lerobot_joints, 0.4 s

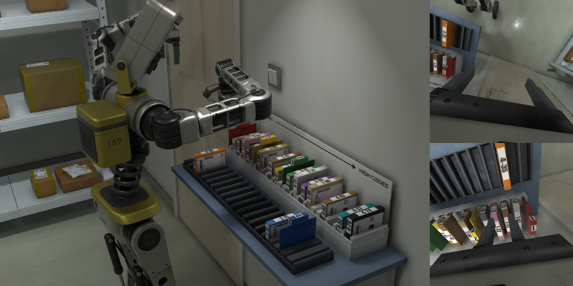R joints 94 12 -83 91 86 -97 85, 445 7 217, 14 -2 -99, 12 99 0, 29. L joints 143 62 -112 93 115 -114 31, 380 360 396, 0 0 -100, 0 100 0, 110. Torso joints 486. Base. Camera -590 -1447 941, 50 76 -41, 83 -56 -3
{"right_j1.pos": 94.5, "right_j2.pos": 12.2, "right_j3.pos": -83.4, "right_j4.pos": 91.0, "right_j5.pos": 86.3, "right_j6.pos": -97.0, "right_j7.pos": 85.3, "right_grip.pos": 26, "left_j1.pos": 143.2, "left_j2.pos": 62.5, "left_j3.pos": -112.3, "left_j4.pos": 92.5, "left_j5.pos": 115.4, "left_j6.pos": -114.3, "left_j7.pos": 30.9, "left_grip.pos": 100, "t1.pos": 485.6, "forward.pos": 0.0, "left.pos": 0.0, "turn_left.pos": 0.0}

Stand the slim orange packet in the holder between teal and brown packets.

{"right_j1.pos": 89.8, "right_j2.pos": 7.5, "right_j3.pos": -87.1, "right_j4.pos": 101.9, "right_j5.pos": 82.6, "right_j6.pos": -94.4, "right_j7.pos": 100.8, "right_grip.pos": 26, "left_j1.pos": 143.1, "left_j2.pos": 62.6, "left_j3.pos": -112.4, "left_j4.pos": 92.8, "left_j5.pos": 115.3, "left_j6.pos": -114.1, "left_j7.pos": 31.0, "left_grip.pos": 100, "t1.pos": 487.1, "forward.pos": -0.1, "left.pos": 0.0, "turn_left.pos": 0.0}
